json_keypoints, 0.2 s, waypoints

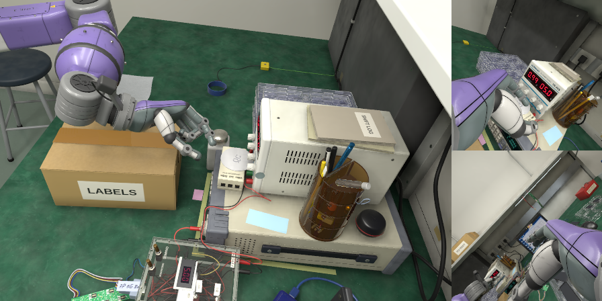R 483 -86 1054, -3 100 -7, 99 4 12, 96, tips 15 -12 123, 21 106 124, 4 106 125, -13 107 122. L 605 497 963, 84 26 -47, 30 -95 2, 18, tips 15 -24 124, 16 -70 125, 6 -43 74, -10 -40 66. Camera 966 211 1385, -53 51 -68, 63 77 8
{"right": {"points": [486.7, -205.7, 1062.6, 425.3, -88.5, 1046.8, 540.3, -83.7, 1060.8], "thumb": [14.9, -12.0, 123.1], "index": [21.1, 105.6, 124.2], "middle": [3.9, 106.3, 125.3], "ring": [-12.6, 106.7, 121.6]}, "left": {"points": [503.8, 465.9, 1019.0, 611.0, 479.1, 963.3, 599.4, 515.2, 962.5], "thumb": [15.3, -23.9, 123.9], "index": [15.6, -70.3, 124.9], "middle": [6.1, -43.4, 74.3], "ring": [-9.8, -39.8, 65.6]}}

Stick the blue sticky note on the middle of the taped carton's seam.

{"right": {"points": [486.8, -205.7, 1062.5, 425.3, -88.6, 1046.7, 540.4, -83.7, 1060.7]}, "left": {"points": [554.6, 461.8, 1006.9, 653.1, 482.3, 938.7, 638.2, 517.2, 938.3], "thumb": [15.4, -23.8, 124.0], "index": [15.5, -70.4, 124.8], "middle": [6.1, -44.1, 73.9], "ring": [-9.8, -39.8, 65.5]}}
